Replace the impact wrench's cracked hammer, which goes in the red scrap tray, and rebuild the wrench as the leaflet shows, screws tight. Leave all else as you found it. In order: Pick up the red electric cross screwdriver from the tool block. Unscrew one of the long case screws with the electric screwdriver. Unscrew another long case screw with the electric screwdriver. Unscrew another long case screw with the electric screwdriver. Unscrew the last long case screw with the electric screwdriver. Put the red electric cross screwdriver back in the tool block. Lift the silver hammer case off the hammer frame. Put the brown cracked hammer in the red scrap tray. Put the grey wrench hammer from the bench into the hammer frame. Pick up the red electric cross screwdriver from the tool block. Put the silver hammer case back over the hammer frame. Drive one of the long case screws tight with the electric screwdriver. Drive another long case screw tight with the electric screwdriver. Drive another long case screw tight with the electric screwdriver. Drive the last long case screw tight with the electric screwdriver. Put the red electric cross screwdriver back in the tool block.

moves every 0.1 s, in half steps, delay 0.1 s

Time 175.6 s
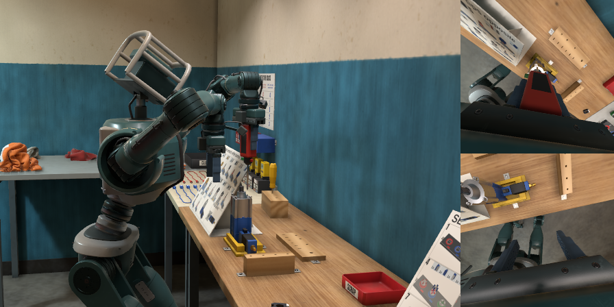C508 R485581642500600500524500403076e471525568 L512565692500600499565499424042e491517763

R500502498 L498536502e507512505
L498524500e504508501
hold
hold
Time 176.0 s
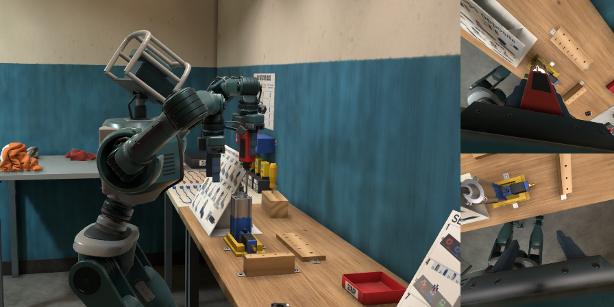C508 R484581642500600500524500403076e471525568 L512568692501600500565499424042e491518764

hold
hold
R502500500
hold
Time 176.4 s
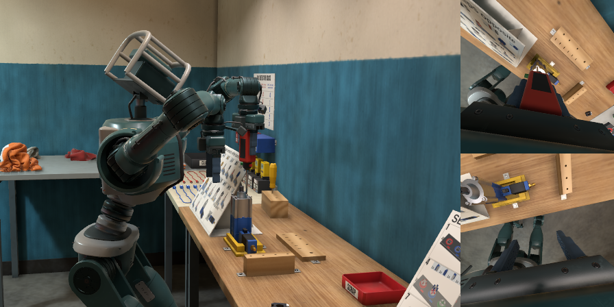C508 R484581642500600500524500403076e471525568 L512567692500600500565499424042e491518764

hold
hold
hold
hold
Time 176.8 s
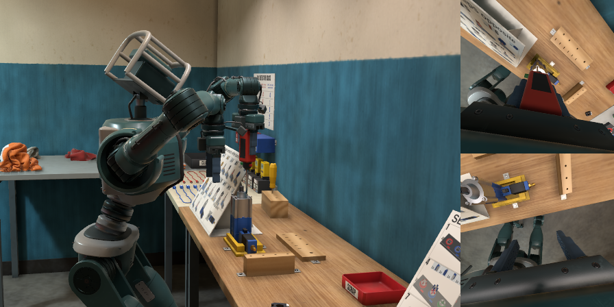C508 R484581642500600500524500403076e470525568 L512567692500600500565499424042e491518764

hold
L504518499
hold
hold
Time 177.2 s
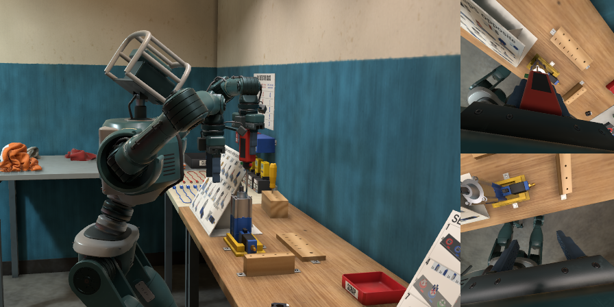C508 R484581642500600500524500403076e470525568 L512567692500600500565500424042e491518764

hold
hold
hold
hold
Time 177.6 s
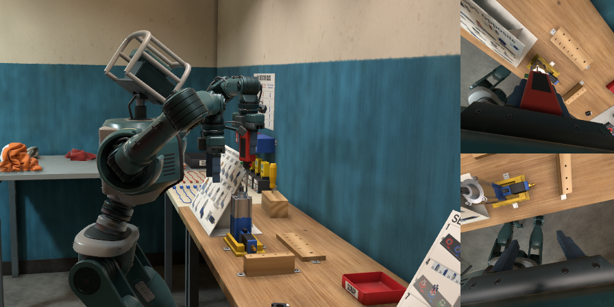C508 R484581642500600500524500403076e470525568 L512567692500600500565500424042e491518764

hold
hold
hold
hold
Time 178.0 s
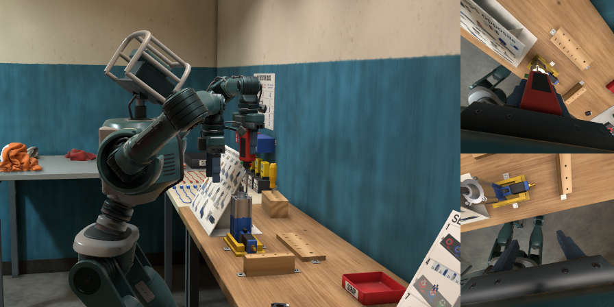C508 R484581642500600500524500403076e470525568 L512567692500600500565500424042e491518764

hold
L502522502
hold
hold
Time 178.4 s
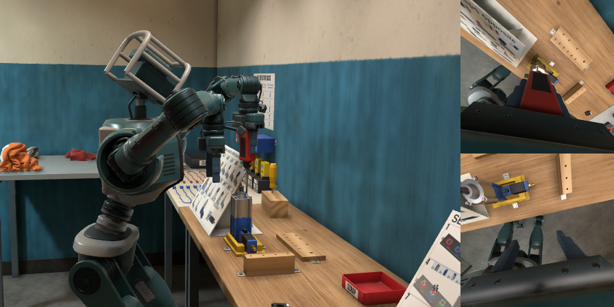C508 R484581642500600500524500403076e470525568 L512567692501600499565499424042e491518764

hold
hold
hold
hold
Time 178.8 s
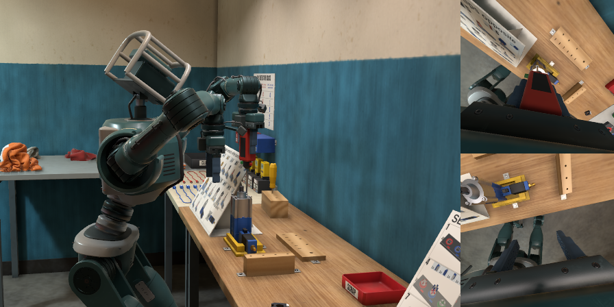C508 R484581642500600500524500403076e470525568 L512567692501600499565499424042e491518764

hold
R517506526 L509492505502498502500
R533510554 L520466512502494502500
R544514579 L549454534500484500500
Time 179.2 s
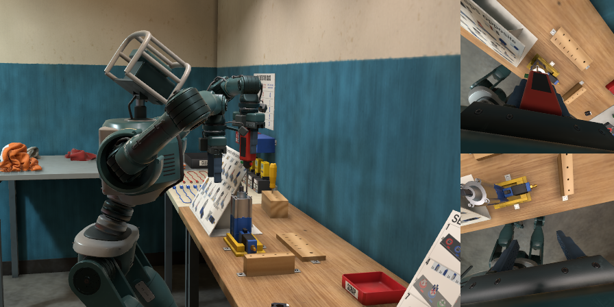C508 R489582649500600500524500403076e475524573 L515563694499600500567500426042e491518764

R548514589e560482589 L571462553500476498500e492498517
R550516592500500500500e554486594 L584476570500470498500e493506523
R552516594e550494594 L580486576500468498500e493510525
R550516592e546504595 L567500586500466500500e492518535
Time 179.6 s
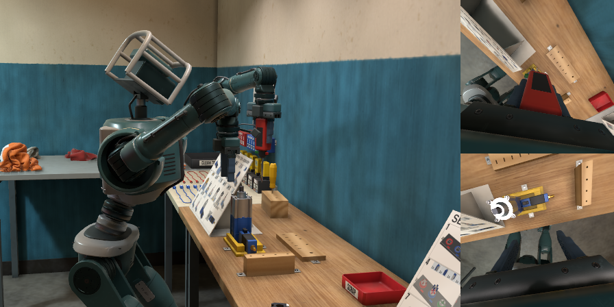C508 R499585669499600500524500403076e487522592 L531558709500600499582500442042e489519768

R550514590e540508592 L553512596502466500500e487522544
R545514583e531512583 L537524602502468500500e481526553
R537512568 L525532602500468498500e475530558
R521506540 L519536602500468498500e473532558
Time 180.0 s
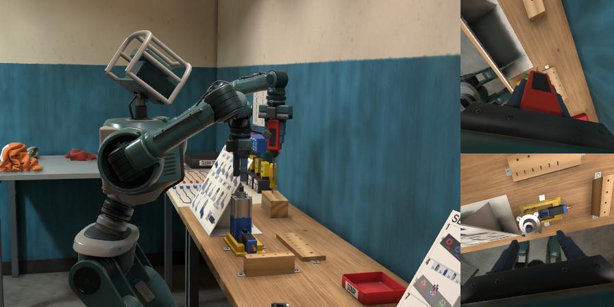C508 R507588683500600499524500403076e493524610 L537563728500600499592500461042e485525779

R508502515 L517536603502470500500e473534554
L517536603502470500500e474534548
L517538603500470500500e473534544
L517538605500470500500e475532538
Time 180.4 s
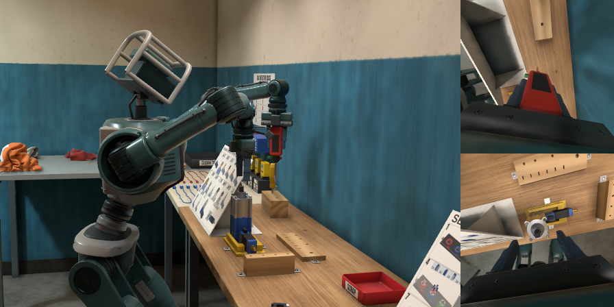C508 R508588685500600500524500403076e494524612 L541571750500600500598500482042e480532789

L517538603502470500500e476530533
R500500498 L519536602502470500500e480530529
L517536601500470500500e483528524
L516534591500474500500e486522518
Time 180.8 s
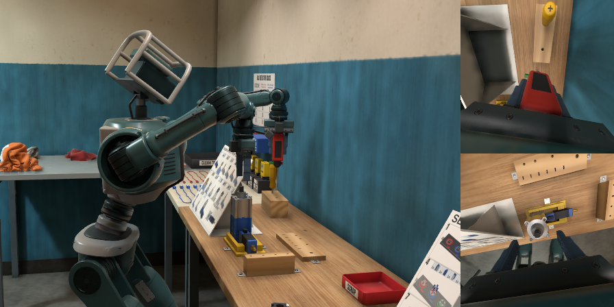C508 R508588685500600500524500403076e494524611 L544580771500600500600500504042e475539796

L511526573502478500500
L507512541502486500500
L502504514
hold
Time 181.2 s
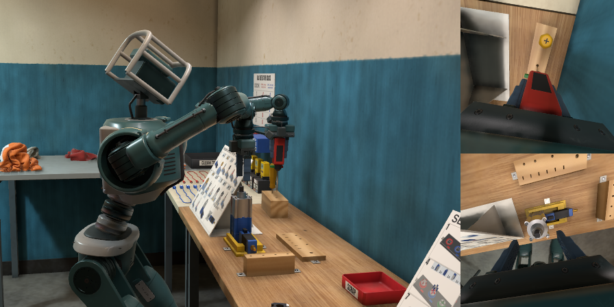C508 R508588685500600500524500403076e494524611 L546584782500600500599500515042e474541797

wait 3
L500496498
hold
L500496498
hold
hold
R498530500 L500516500
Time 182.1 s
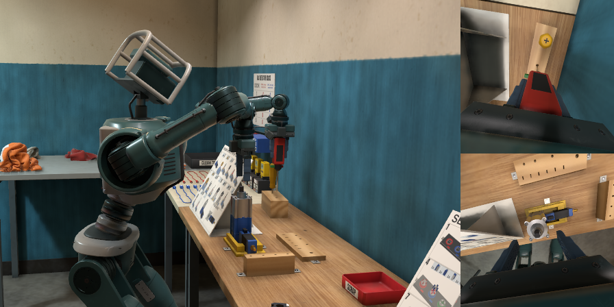C508 R508588685500600500524500403076e494524611 L546583781500600500599500514042e474541797

R496560501 L500536500
R496578499 L500552500
R498576498 L500556498
R498562498 L498562498
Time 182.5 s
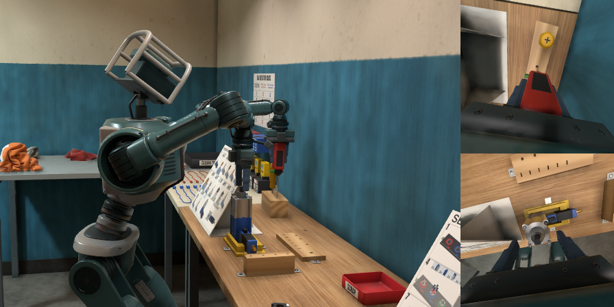C508 R507600685500600500524500403076e497530612 L546592781500600500599500514042e474544799

R500544500 L498568500
R500522502 L500556500
Re499498504 L500536498
L500514498
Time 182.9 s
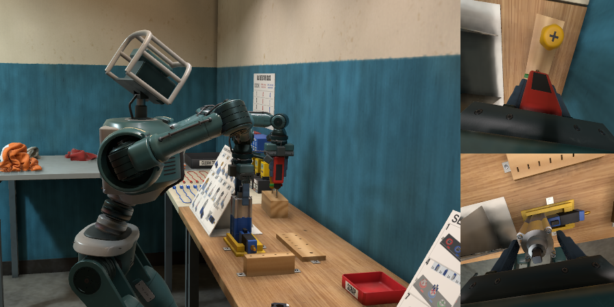C508 R507608685500600500524500403076e498532613 L546604781500600500599500514042e474549800

hold
L500498500
R500500498500500500460 L500500500498502498524
R500500498500500500460
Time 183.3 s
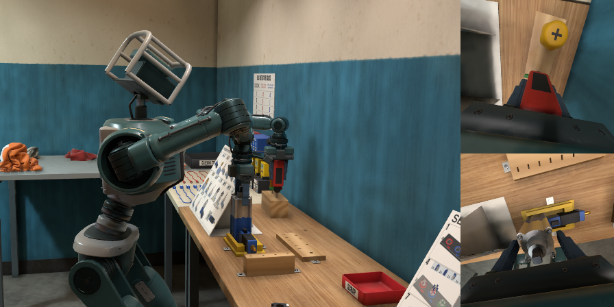C508 R507608685500600500524500403076e498532613 L546606781500600500599500514042e474549800

R500500500500500500460 L500498498500500500500
R500500500500500500460
R500500500500500500460
R500500500500500500490
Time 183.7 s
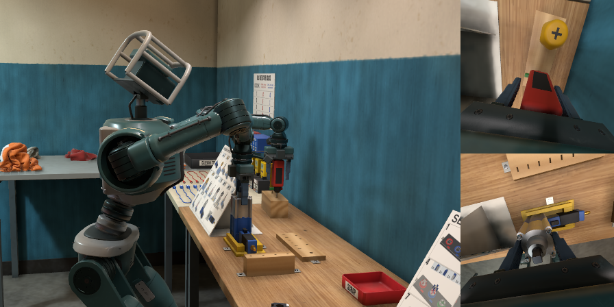C508 R507608685500600500524500403056e498532613 L546605781500600500599500514066e474549800

R500500500500500500490
R500500500500500500490
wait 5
R500488500 L500472500
R500470500 L500442500
R500444500 L500416500e501470492
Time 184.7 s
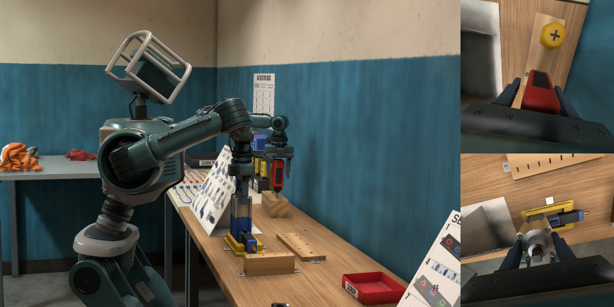C508 R507606685500600500524500403056e497531613 L546600781500600500599500514066e473548800

R500422498 L500410500
R500408500 L500412500
R500406500 L500428500
R500410500e478464501 L500458500
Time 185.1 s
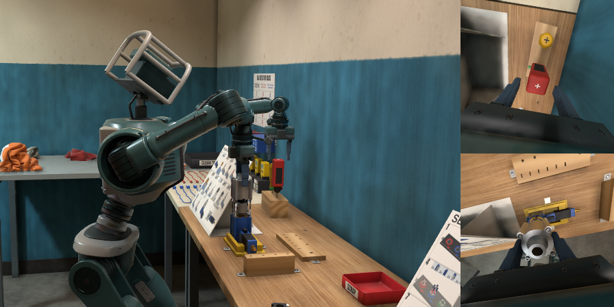C508 R507588685500600500524500403056e494525611 L546582781500600500599500514066e474542797

R500420500e480468503
R500450500e488480502 L500500500
Re496494501
hold
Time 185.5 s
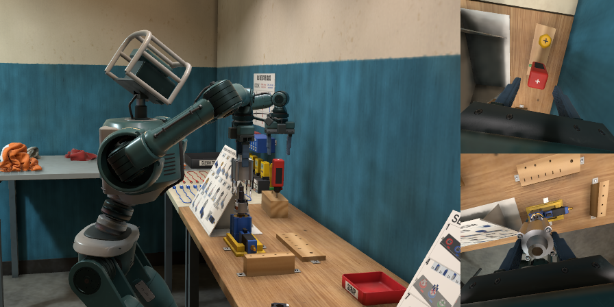C508 R507577685500600500524500403056e491520611 L546580781500600500599500514066e474541797

hold
hold
hold
hold
R502464498 L483492474500500500490
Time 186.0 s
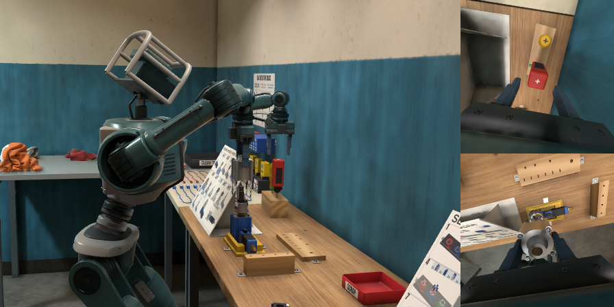C508 R507577685500600500524500403056e491520611 L546581781500600500599500514066e474541797

R507428489 L465486444500498500500
R520410467 L450478422e483490506
R535422443 L442476413500498500500e486484502
R553448423 L441474405500498500500e490480497
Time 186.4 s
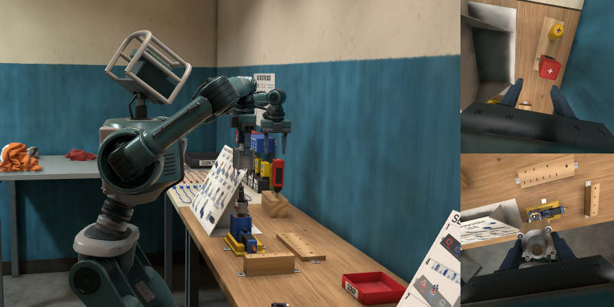C508 R511562679500600500524500403056e488517608 L537577767501600500599499515056e471539798

R561476411e493508448 L439474403500496500500
R565506407e497518444 L439474403
R563526409e501528445 L439474405498498502500
R555556422e506538449 L439474405498498502500
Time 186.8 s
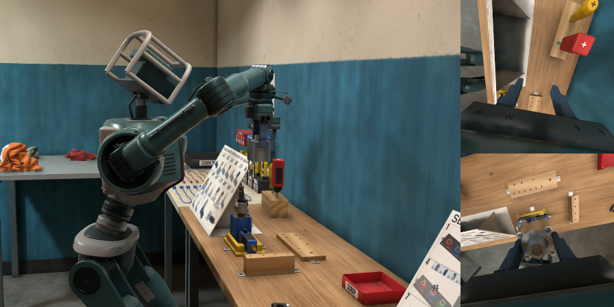C508 R523561663500600500524500403056e487521596 L526572749501600501599499517056e471534796

R542580438e508542455 L439474403
R529598458e511544462 L439474403498498500500
R520606469e514546470 L439476403498496500500
R515610478e515548476 L445488400
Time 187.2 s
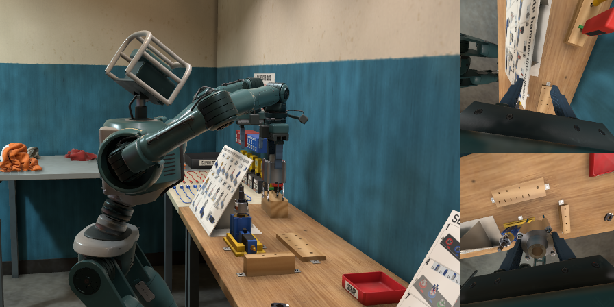C508 R531578651500600500524500403056e490530588 L514567729501600500598499518056e474525789

R516612480e514550480 L452502395500498502500
R515612478e514550486 L464526396500498502500
R513610478e512550486 L479550400498496500500
R510600485500502500500e511544491 L493570410
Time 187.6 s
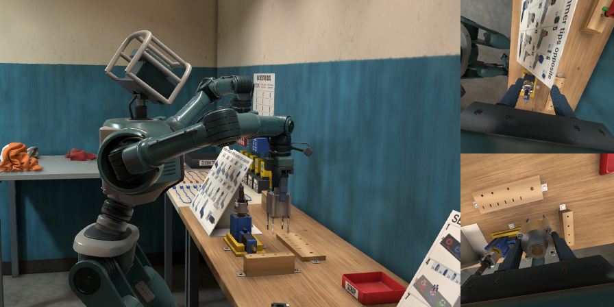C508 R535602646500600500524500403056e493541584 L505569708500600501598499520056e481517776

R509590489 L504582419498498500500
R505578493 L508586422498498500500
R502568498 L510586422
R500558500 L509580430498498500500e545514426
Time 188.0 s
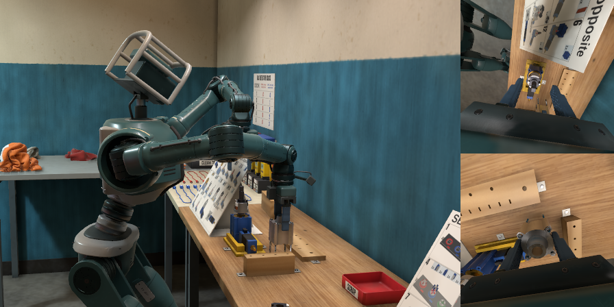C508 R536621644500600500523500403056e495549584 L506586691500600501597499523056e493518760

R498554500 L507568441
R498544500 L506540465498498500500
R500530500500500500520 L502514486
R500516500
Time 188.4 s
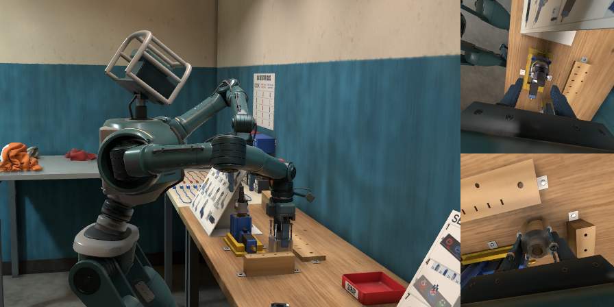C508 R536631644500600500523500403056e496554584 L508597681500600501597500524056e498520752

L500500500
hold
hold
hold
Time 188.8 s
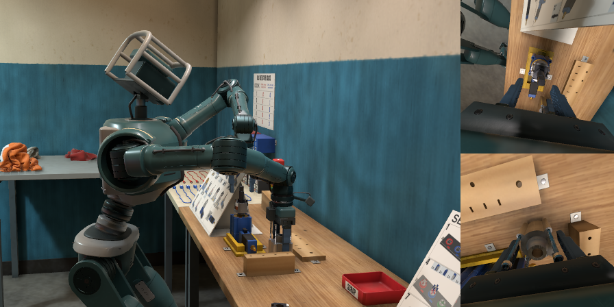C508 R536632644500600500523500403076e496554584 L508597681500600500597500524056e498520752

hold
hold
hold
R500478500
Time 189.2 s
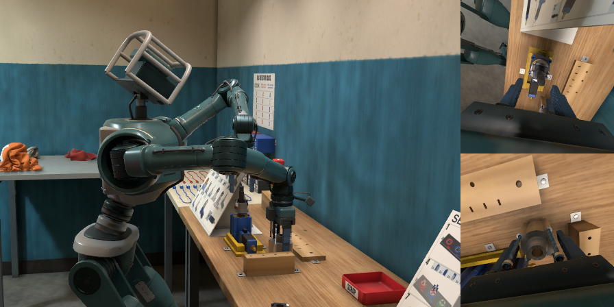C508 R536632644500600500523500403076e496554584 L508597681500600500597500524056e498520752

R500452500
R500432502e492462497
R500426502e490456499
R500430500e490464497
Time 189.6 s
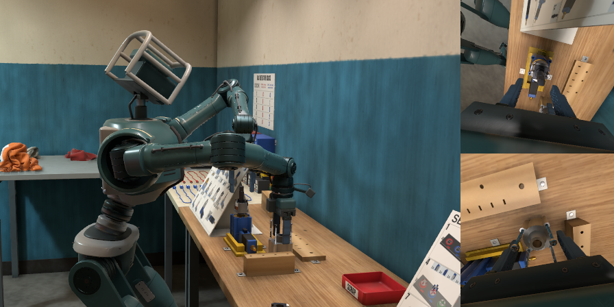C508 R536622644500600500523500403076e495547584 L508597681500600500597500524056e498520752

R500440498500502500479
R503450496500512500500
R507458495500524500500
R509472493500544502500
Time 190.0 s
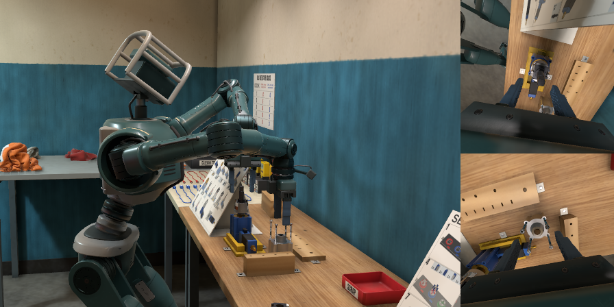C508 R537609644500600500515500401056e493543583 L508597681500600500597500524056e498520752

R509482493500558502500
R511488491500566500500
R511488491500568500500e497482504
R511488491500568500500
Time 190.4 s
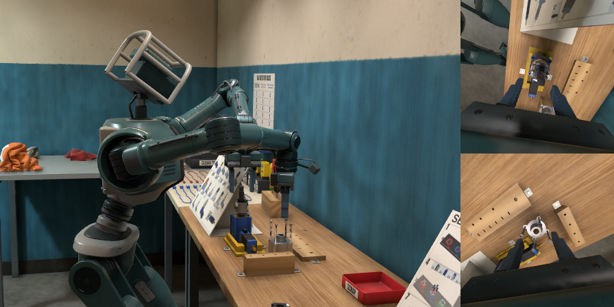C508 R539606642500600500470500405055e492540583 L508597681500600500597500524056e498520752

R513488490498566500500
R513490488500566500500
R513488488500566500500
R513488488500568500500
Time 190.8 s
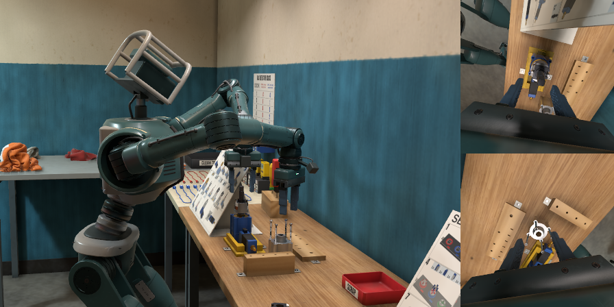C508 R541604640500600500434500425055e492538584 L508597681500600500597500524056e498520752

R511488489500568500500e497484506
R511488489500566500500e495482507
R511488491500562500500
R507492495500540500500
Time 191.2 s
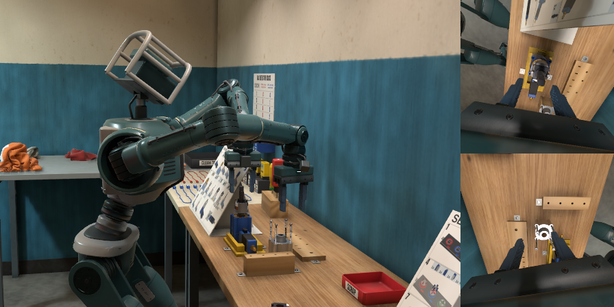C508 R544601638500600500406500465055e491535585 L508597681500600500597500524056e498521752

hold
hold
hold
hold
hold
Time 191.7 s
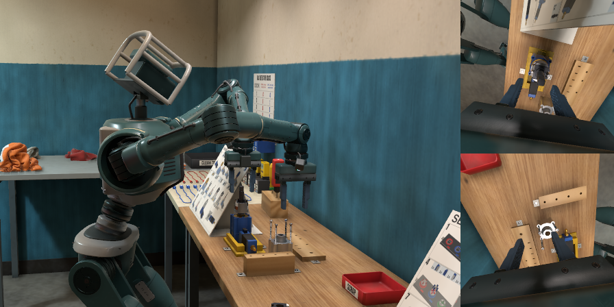C508 R544600637500600500403500476055e491534585 L508597681500600500597500524056e498520752

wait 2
L504532501
L506560501500498500500
L504562501e517520488
L502544500e511510489
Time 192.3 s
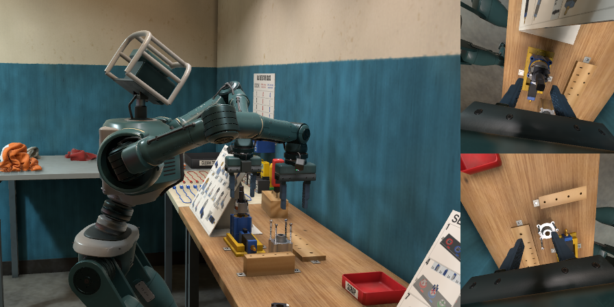C508 R544600637500600500403500476055e491534585 L509606681500600500597500525056e501524750

L500524500
hold
hold
L500498500500500500460
